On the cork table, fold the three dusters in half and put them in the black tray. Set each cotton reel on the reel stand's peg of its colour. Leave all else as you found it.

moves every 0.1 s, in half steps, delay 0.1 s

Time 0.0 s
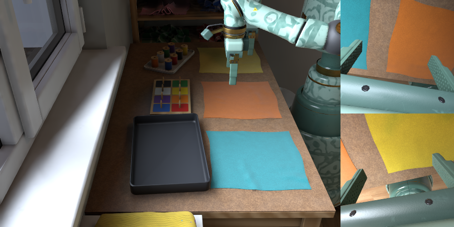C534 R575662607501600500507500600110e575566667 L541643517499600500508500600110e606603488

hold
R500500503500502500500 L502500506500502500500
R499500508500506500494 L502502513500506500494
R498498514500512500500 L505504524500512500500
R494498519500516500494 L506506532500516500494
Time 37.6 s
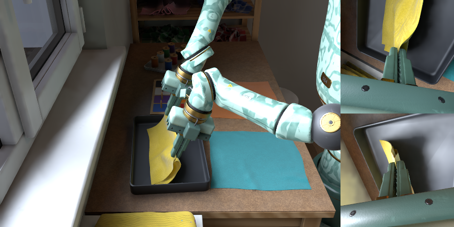C534 R493666493461592498592539504002e545575547 L495664445462592498592538504003e573614401

R524522502499500496500 L524522502499500496500
R524522502501500494500 L524522502501500494500
R526522501501500494500 L524522500501500494500
R524522500501500494500 L524522500501500494500
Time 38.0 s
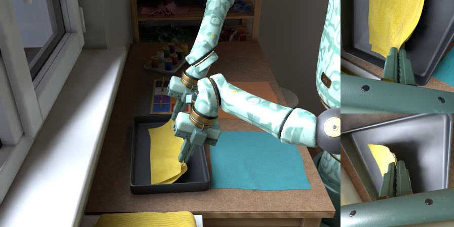C534 R498671494465594498593535504002e546578547 L500669445465594498594535504003e575617400

R521524502501500494500 L523524501501500494500
R521524502500500493500 L521524502501500494500
R520524500500500493500 L520522500500500493500
R516520501501500494500 L517520500
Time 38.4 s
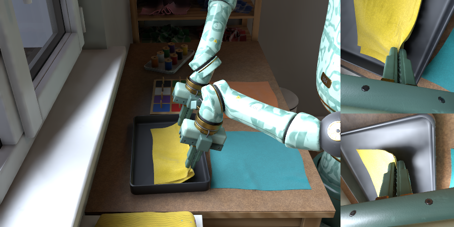C534 R502676494469595498595531504002e546580547 L504675446469595499595531504003e578618400

R513516501499500496500 L514516499499500496500
R512512499499500496500 L510512500499500496500
R508508501 L508508501
hold
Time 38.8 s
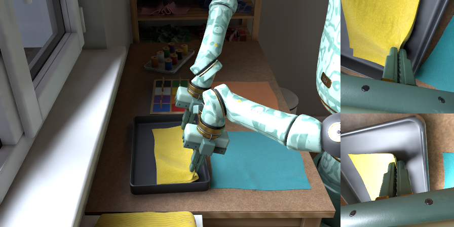C534 R505680494472596498596528504002e547583546 L507678446472596498596528504003e579619400

L502500499502500499500
R502500499
L500500500500500500500
hold
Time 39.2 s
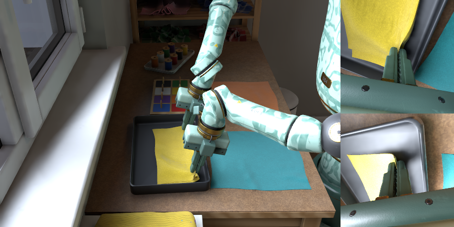C534 R505680494472596498596528504002e547583546 L507678446473596499596527504003e579619400

R500498500
R500498500500500500526 L500498500500500500526
hold
hold
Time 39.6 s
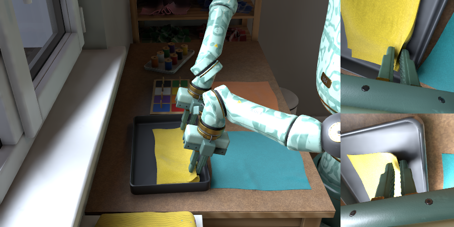C534 R505680494472596499596528504026e547583546 L507678446472596499596528504026e579619401

hold
hold
R502494499 L503494500
R503486500500500497500 L503488500500500497500
R503480500 L503482500
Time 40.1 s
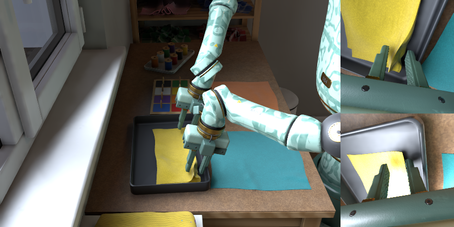C534 R505680494472596498596528504028e547583546 L507678446472596499596528504029e579619400

R503474500501500494500 L503476500499500496500
R506466501500500493500 L504470499500500493500
R506458501500500493500 L506462501500500493500
R510452500501500492500 L508454501500500493500
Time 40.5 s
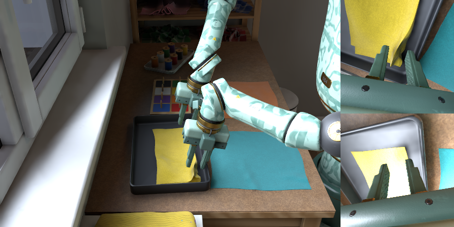C534 R505674494476597499597524504028e546579548 L508673446476597499597524504029e577618400

R513450501500500490500 L510450500501500492500
R517466500500500490500 L512462499501500492500
R519484499500502493500 L514478499499500491500
R522494496501502494500 L519490499500502493500
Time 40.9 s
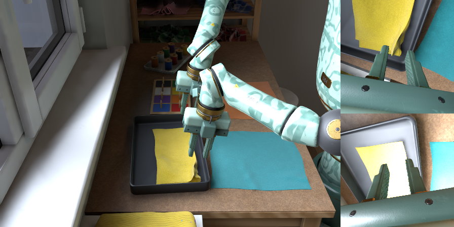C534 R508665494482598499598518504028e545573550 L510664446481598500598519504029e576616399

R526498498501504494500 L523496498500502493500
R532500496500504493500 L529500496500504493500
R535500497500504493522 L534500495500504493522
R539500496501502494500 L537500493501502494500
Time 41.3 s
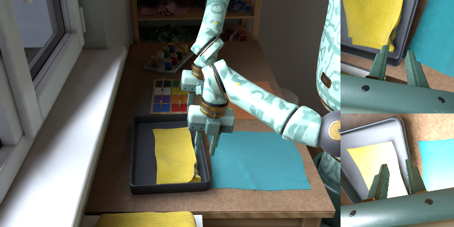C534 R513665493486599499599514502028e545572551 L514663445486599499599514502029e577617398

R545500494501502494500 L540500491501502494500
R550500494500504493500 L546500491500504493500
R554500493500504493500 L549500489500504493500
R559502492500504493500 L552500490500504493500
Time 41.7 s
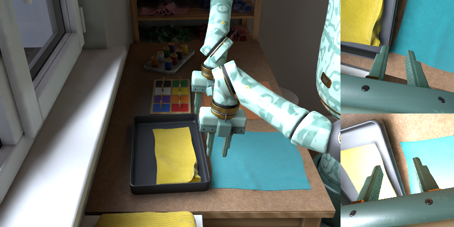C534 R522665492491600500600509500050e545572552 L523663443490600500600510500029e580618394

R562500490 L558500488500502493500
R566500489499502496500 L559500486500502493500
R567500491500502493500 L561500485500504493500
R565500490500504493500 L558500485500504493500
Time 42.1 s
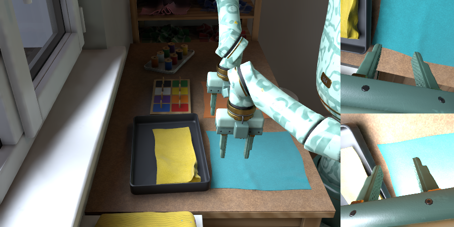C534 R535665490494600500600506498050e545572553 L534663441495600500600505498051e585619387

R559500489 L555500487501502494500
R553500491499502496500 L546500489499502496500
R544500493 L540500491499502496500
R534500495500502497500 L531500492
